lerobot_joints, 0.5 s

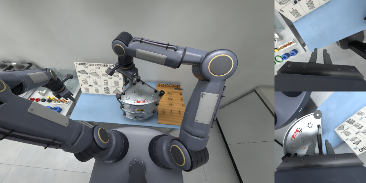R joints -17 46 55 80 -43 93 -70, 374 85 370, 0 0 -100, 57 82 0, 33. L joints 30 8 -12 107 -17 53 -64, 309 476 231, 0 0 -100, -50 -86 0, 20. Torso joints 523. Base. Camera 43 7 784, 55 4 -84, 8 -100 0
{"right_j1.pos": -16.9, "right_j2.pos": 45.6, "right_j3.pos": 54.7, "right_j4.pos": 80.5, "right_j5.pos": -43.0, "right_j6.pos": 92.5, "right_j7.pos": -70.3, "right_grip.pos": 30, "left_j1.pos": 29.9, "left_j2.pos": 7.6, "left_j3.pos": -12.3, "left_j4.pos": 106.9, "left_j5.pos": -16.6, "left_j6.pos": 53.1, "left_j7.pos": -63.7, "left_grip.pos": 18, "t1.pos": 523.3, "forward.pos": 0.0, "left.pos": 0.0, "turn_left.pos": 0.0}

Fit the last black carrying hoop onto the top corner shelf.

{"right_j1.pos": -18.5, "right_j2.pos": 44.5, "right_j3.pos": 55.1, "right_j4.pos": 76.4, "right_j5.pos": -41.9, "right_j6.pos": 96.4, "right_j7.pos": -71.5, "right_grip.pos": 40, "left_j1.pos": 29.9, "left_j2.pos": 7.5, "left_j3.pos": -12.3, "left_j4.pos": 106.9, "left_j5.pos": -16.6, "left_j6.pos": 53.0, "left_j7.pos": -63.7, "left_grip.pos": 18, "t1.pos": 523.4, "forward.pos": 0.0, "left.pos": -0.1, "turn_left.pos": 0.0}
